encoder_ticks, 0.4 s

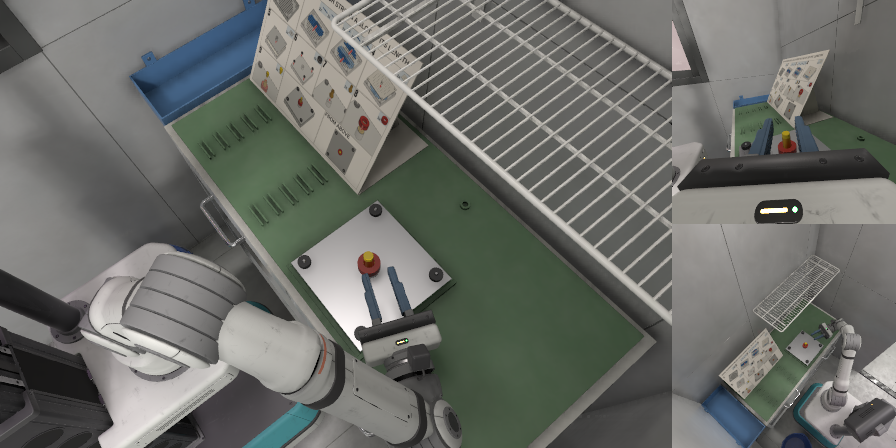R joints 58 33 106 61 112 35, 423 -232 163, 38 93 0, 93 -38 0, 30. Torso joints 358. Base. Camera 262 -434 868, 21 41 -89, 80 -60 -9
2703,2426,3258,2748,3322,2441,30,358,0,0,2048

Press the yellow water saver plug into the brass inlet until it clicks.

done
